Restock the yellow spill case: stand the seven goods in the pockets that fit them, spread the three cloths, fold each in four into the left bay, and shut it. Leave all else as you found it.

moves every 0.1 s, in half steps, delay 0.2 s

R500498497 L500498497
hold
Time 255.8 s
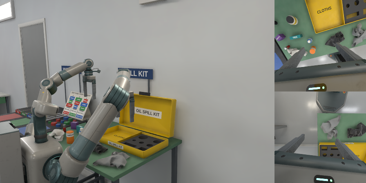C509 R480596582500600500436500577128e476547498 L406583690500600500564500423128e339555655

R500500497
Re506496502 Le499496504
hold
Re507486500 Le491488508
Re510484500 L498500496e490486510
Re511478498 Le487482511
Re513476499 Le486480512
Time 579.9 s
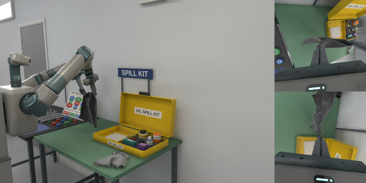C509 R410584731516592536564463567002e414499624 L371580776540588474564453439002e271552762

R521480513487502473500e472514549 L493500517495498494500
R516484509491502478500 L495500514496498495500
R512488507495502486500 L498498509
hold
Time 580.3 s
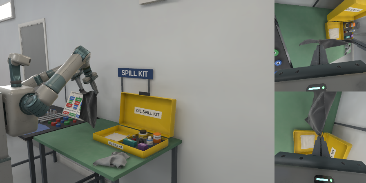C509 R413581734530591528559459569002e407499632 L370580780544585472563448442002e270554762

R504496498498500496500
hold
hold
L498498496498500499500
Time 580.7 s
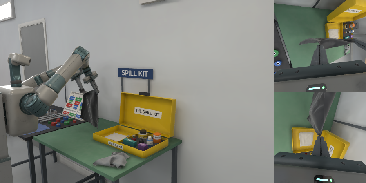C509 R414580735534590526558458570002e405499635 L370580781545585472563447443002e269555762

hold
hold
hold
hold
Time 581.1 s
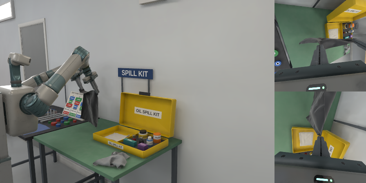C509 R414580735534590526558458570002e405499635 L370580781545584471563447443002e269555762

hold
R502498494 L502496494
R503498492 L503496492
hold
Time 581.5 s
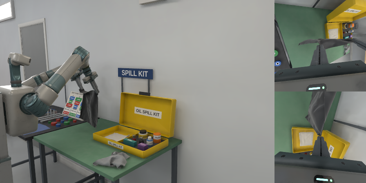C509 R414580735534590526558458570002e405499635 L370580781545584471563447443002e269555762

hold
hold
hold
hold
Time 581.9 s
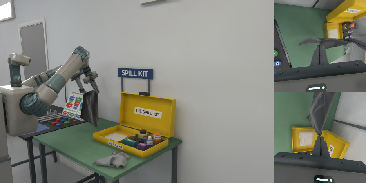C509 R415581735534590526558458570002e405499635 L370580780545584471563447443002e269555762

hold
hold
L501498496
hold
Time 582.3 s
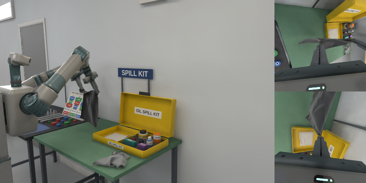C509 R415581735534590526558458570002e405499635 L370580780545584471563447443002e269555762

hold
hold
hold
hold
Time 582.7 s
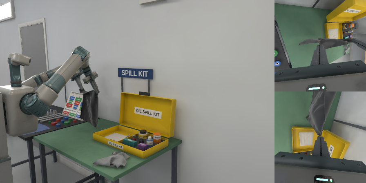C509 R415581735534590526558458570002e405499635 L370580780545584471563447443002e269555762

hold
hold
hold
hold
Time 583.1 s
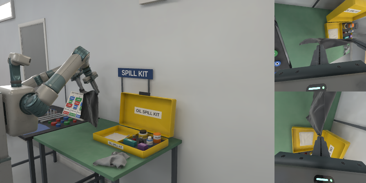C509 R415581735534590526558458570002e405499635 L370580780545584471563447443002e269555762

hold
hold
hold
hold
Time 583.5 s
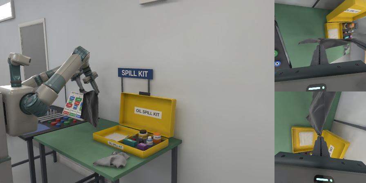C509 R415581735534590526558458570002e405499635 L370580780545584471563447443002e269555762

hold
hold
hold
hold
hold
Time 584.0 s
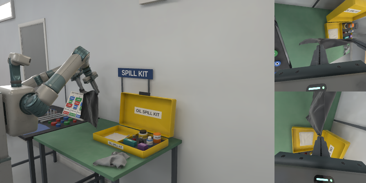C509 R415581735534590526558458570002e405499635 L370580780545584471563447443002e269555762

hold
R498504493 L498506493
R494510488 L493514490
R489524482 L486532482
R482536477 L481548476
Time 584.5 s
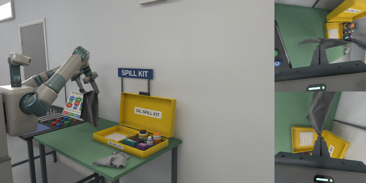C509 R415581734534590526558458570002e405499635 L370581780545584471563447443002e269555762

R479546472 L475562469499502502500
R477550468e514512501 L474568468
R476552465e524520501 L470570466e458536504
R473554463e523520502 L470568463497502500500
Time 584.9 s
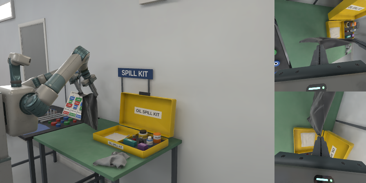C509 R412587731535590526558458570002e405499634 L367589777545585471563447443002e264560763

R470556460e512514504 L466568458
R463558456e501506506 L463566456
R458562449499500502500e495502506 L457566451499502502500
R452564444 L453564446
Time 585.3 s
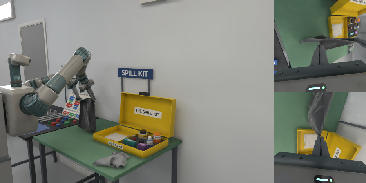C509 R407596726535590526558458570002e408501633 L362601771544584470563447443002e255565763

R452566440 L451564442496502502500
R451568439 L451562442
R451568439499500502500e507520518 L451562442496502502500
R449568438e513528522 L449562440
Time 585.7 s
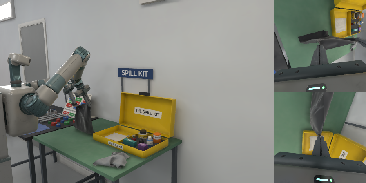C509 R400607717534590526558458570002e406500634 L354612763544585469563447443002e245571762

R449568438 L449562440
R451566439499500502500 L451562439499502502500
R448566439 L449562440498502503500
R448566439 L449560440
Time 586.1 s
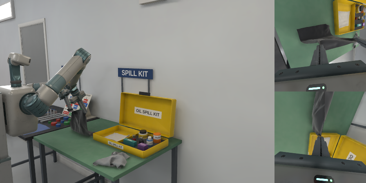C509 R391619708534591525558459570002e407502637 L346623754543585468563447443002e235575760

R448566439499500502500e478524541 L449562440496502502500
R449568438e477528545 L449562440
R449568438499500502500e477534548 L449562440497502500500
R448568439499500502500e476540552 L451562442
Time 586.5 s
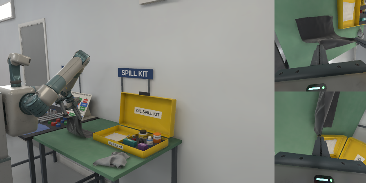C509 R383630698533591525558459570002e404506642 L337633745541585467563447443002e226579757

R449568440e477548555 L450562443499502502500
R451566442499500502500e477552555 L453560443
R454564444e488564553 L453558446
R459560448499500502500e509580549 L458554449499500502500
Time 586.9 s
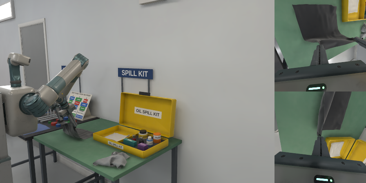C509 R374641689533591524559460570002e400511650 L329644736541585466563447443002e218582754

R461556452499500502500e511584546 L460550453
R462554454e518594543 L462548454
R462554454e516600542 L463548456
R462556454e519614541 L463548456
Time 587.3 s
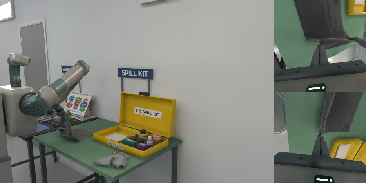C509 R367651681532592523559461571002e400523659 L322653728540585465563447443002e212583750

R463554456500500500500e518618536 L462548457
R465554457e516622532 L464548458
R470552460499500502500e516618522 L467546461
R472546464e506598519 L472540464
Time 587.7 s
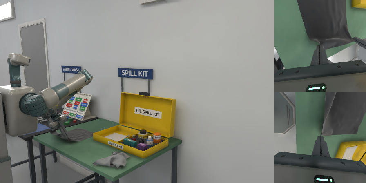C509 R361661674532592523559462571002e402540665 L316661721540585465563447443002e207585747

R479538472e503580512 L479534472
R484532478e501566508 L484528481
R491526486e506558502 L489522487
R494522491e511552498 L494516491
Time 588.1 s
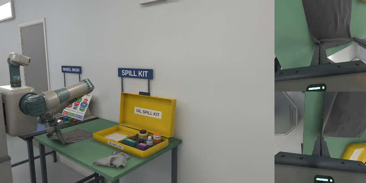C509 R356668669531592523560463571002e404557669 L311668716540585465563447443002e204586745

R498514493 L496510492
hold
hold
hold
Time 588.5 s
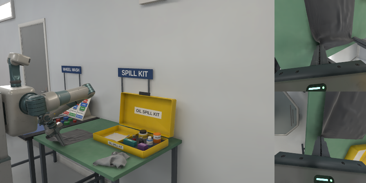C509 R355672668531592523560462571002e405566669 L310671715540585465563447443002e203586745

hold
L501498498
hold
L503498500
L502500501
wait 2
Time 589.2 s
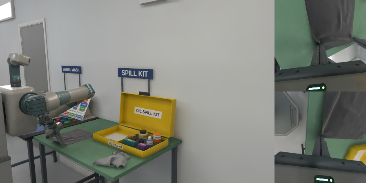C509 R355672668531592523560462571002e405567669 L310671715540585465563447443002e203586745

hold
hold
R500500497500500500513 L501498496500500500513
hold
hold
